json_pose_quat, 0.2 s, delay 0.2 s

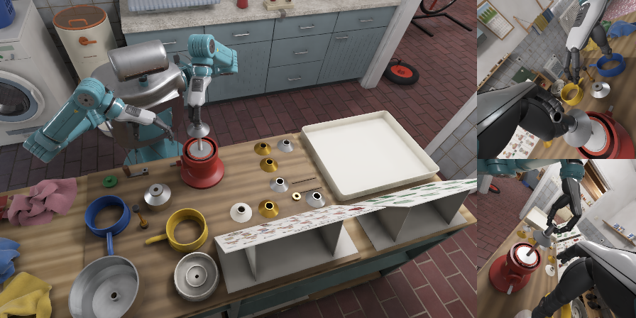R 558 -121 1095, 11 13 -99, 64 75 17, 96, tips 15 -12 123, 21 106 124, 4 106 125. L 590 29 1124, 0 0 -100, -77 64 0, 16, tips 15 -29 124, 24 -61 125, 6 -60 125. Base. Camera 1196 -290 1767, -47 40 -79, 60 80 4
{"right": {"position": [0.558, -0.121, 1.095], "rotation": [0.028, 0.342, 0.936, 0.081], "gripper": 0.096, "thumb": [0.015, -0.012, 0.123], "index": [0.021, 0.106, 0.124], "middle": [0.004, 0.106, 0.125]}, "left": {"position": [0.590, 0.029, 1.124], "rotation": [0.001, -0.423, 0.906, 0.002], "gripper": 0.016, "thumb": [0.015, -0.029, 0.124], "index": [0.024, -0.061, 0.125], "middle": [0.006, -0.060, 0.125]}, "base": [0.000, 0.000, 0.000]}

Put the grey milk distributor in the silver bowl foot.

{"left": {"position": [0.591, 0.028, 1.113], "gripper": 0.001, "thumb": [0.016, -0.041, 0.121], "index": [0.023, -0.055, 0.123], "middle": [0.006, -0.055, 0.123]}}
